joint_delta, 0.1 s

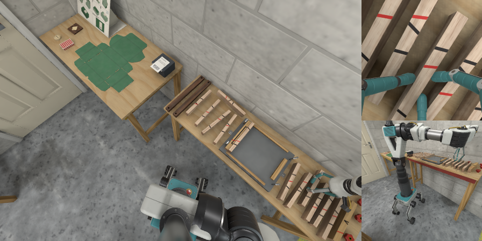R joints 127 108 -113 96 -99 98 101, 329 -619 861, 0 0 -100, 38 93 0, 28, tips 0 -17 200, 19 12 200, -19 11 200. Torso joints 285. Base. Head 20 69. Camera 106 7 1784, 34 13 -93, 34 -94 -1

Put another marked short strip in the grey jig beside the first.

R500500500500500500500484t500520495i498498500m503498500 B500500500
